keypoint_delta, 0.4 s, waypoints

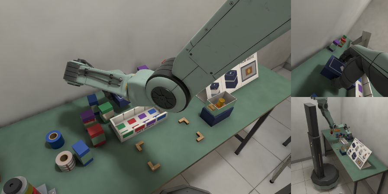R -112 555 604, 10 98 18, 77 -19 61, 67, tips 20 11 149, 27 98 150, 5 98 150, -16 98 146. Base. Camera 631, 1 70 72, 100 -2 0

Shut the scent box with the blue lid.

R516416502511496505482503494t500511500i500493500m500498500r500498500
